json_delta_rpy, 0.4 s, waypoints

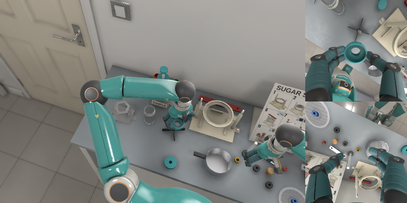R 360 -201 1046, 0 1 -100, -43 90 1, 61, tips 0 -40 145, 12 39 146, -12 39 147. L 412 130 1028, 1 0 -100, 62 -78 1, 47, tips 0 32 145, 12 -33 146, -12 -32 146. Base. Camera -74 72 1977, 49 17 -86, 35 -94 1

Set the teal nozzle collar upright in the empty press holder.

{"right": {"position": {"x": -0.3, "y": 0.7, "z": 0.3}, "rotation": {"roll": -0.1, "pitch": 0.0, "yaw": 0.0}, "thumb": {"thumb_x": 0.0, "thumb_y": -0.4, "thumb_z": 0.0}, "index": {"index_x": 0.0, "index_y": 0.3, "index_z": 0.0}, "middle": {"middle_x": 0.0, "middle_y": -0.1, "middle_z": 0.0}}, "left": {"position": {"x": -0.2, "y": 0.5, "z": 0.4}, "grip": 0.26, "thumb": {"thumb_x": 0.0, "thumb_y": -19.6, "thumb_z": -5.9}, "index": {"index_x": 0.0, "index_y": 16.8, "index_z": -3.9}, "middle": {"middle_x": 0.0, "middle_y": 15.7, "middle_z": -3.9}}, "base": {"forward": 8.7, "left": 61.6, "turn_left": 0.3}}
